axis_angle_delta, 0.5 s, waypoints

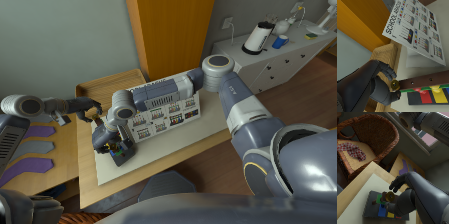R 295 180 191, 0 0 -100, -21 98 0, 34, tips 15 22 125, 24 71 125, 7 71 125, -10 40 64, -21 39 58. L 460 269 191, 0 0 -100, -74 67 0, 34, tips 15 -22 124, 23 -71 126, 6 -71 125, -10 -40 65, -22 -40 58. Base. Head -11 57. Camera 102 -12 690, 53 -11 -84, -20 -98 0

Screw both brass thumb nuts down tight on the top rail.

right position: 0.0 0.0 0.0; rotation: -0.19 -0.86 -0.48 0.5; gripper: 1.8; thumb: 0.0 1.1 0.0; index: 0.0 -1.0 0.0; middle: 0.0 -0.5 0.0; ring: 0.0 0.0 0.1; little: 0.0 0.0 0.1
left position: 0.0 0.1 -0.1; rotation: -0.23 0.21 -0.95 0.4; gripper: 1.9; thumb: 0.0 -1.1 0.0; index: 0.0 0.6 0.0; middle: 0.0 1.0 0.0; ring: 0.0 0.0 0.1; little: 0.1 0.1 0.1
base: 0.0 0.0 0.0
head: -0.2 0.0
